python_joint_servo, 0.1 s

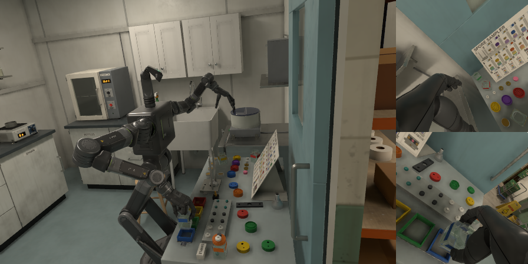R joints 69 109 -105 130 38 -29 50, 268 -433 120, 0 0 -100, 100 0 0, 49, tips 15 14 125, 24 78 125, 7 79 126, -10 43 56, -22 42 51. L joints 21 77 21 120 81 -99 25, 348 420 405, 0 0 -100, -100 0 0, 96, tips 15 12 123, 21 -106 124, 4 -106 125, -13 -107 122, -28 -104 102. Torso joints 367. Base. Camera 654 -1438 867, -25 91 -32, 97 23 -10
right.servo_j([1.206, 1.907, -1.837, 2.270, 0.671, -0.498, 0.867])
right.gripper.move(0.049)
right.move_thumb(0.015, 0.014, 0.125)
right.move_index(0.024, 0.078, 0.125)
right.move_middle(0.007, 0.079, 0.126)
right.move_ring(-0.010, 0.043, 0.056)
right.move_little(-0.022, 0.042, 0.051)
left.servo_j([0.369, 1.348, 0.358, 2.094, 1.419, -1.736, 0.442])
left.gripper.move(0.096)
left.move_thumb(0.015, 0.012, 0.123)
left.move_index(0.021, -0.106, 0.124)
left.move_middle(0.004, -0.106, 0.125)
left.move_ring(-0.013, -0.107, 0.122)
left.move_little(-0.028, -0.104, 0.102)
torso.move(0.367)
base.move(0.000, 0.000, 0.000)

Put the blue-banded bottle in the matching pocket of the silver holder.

right.servo_j([1.235, 1.882, -1.935, 2.240, 0.547, -0.466, 0.956])
right.gripper.move(0.034)
right.move_thumb(0.016, 0.028, 0.123)
right.move_index(0.023, 0.071, 0.125)
right.move_middle(0.006, 0.072, 0.124)
left.servo_j([0.369, 1.347, 0.358, 2.094, 1.418, -1.736, 0.441])
